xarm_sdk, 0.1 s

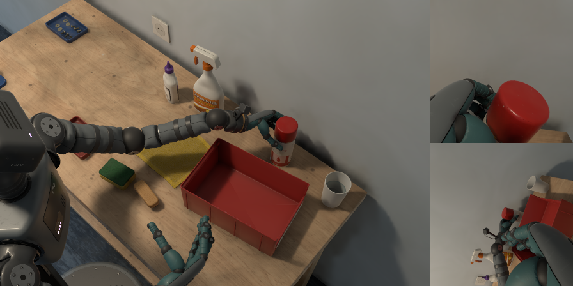R 409 -102 363, -21 97 14, 88 25 -40, 96, tips 15 -12 123, 21 106 124, 4 106 125, -13 107 122, -28 104 102. L 708 287 110, 71 -47 -52, -55 -83 0, 59, tips 16 -6 125, 21 -79 125, 4 -81 125, -13 -79 121, -28 -78 109. Camera 463 -509 1227, 3 58 -82, 100 -5 0
right.set_servo_cartesian([408.8, -101.8, 362.6, -70.8, -65.3, -5.4])
right.set_gripper_position(850)
right.move_thumb(14.9, -12.0, 123.1)
right.move_index(21.1, 105.6, 124.2)
right.move_middle(3.9, 106.3, 125.3)
right.move_ring(-12.6, 106.7, 121.6)
right.move_little(-28.2, 104.3, 102.2)
left.set_servo_cartesian([708.0, 286.9, 110.1, 180.0, -58.8, -33.5])
left.set_gripper_position(523)
left.move_thumb(15.6, -6.1, 124.6)
left.move_index(20.6, -79.5, 125.1)
left.move_middle(3.9, -80.7, 125.2)
left.move_ring(-12.7, -78.7, 121.2)
left.move_little(-27.8, -77.9, 109.1)

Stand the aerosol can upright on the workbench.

right.set_servo_cartesian([408.9, -101.6, 362.6, -70.8, -65.3, -5.4])
left.set_servo_cartesian([706.7, 288.0, 110.3, 179.9, -58.8, -33.4])
left.set_gripper_position(390)
left.move_thumb(15.5, -34.2, 121.5)
left.move_index(20.1, -65.0, 123.1)
left.move_middle(4.1, -72.3, 124.0)
left.move_ring(-12.3, -75.3, 121.1)
left.move_little(-27.8, -78.0, 109.1)
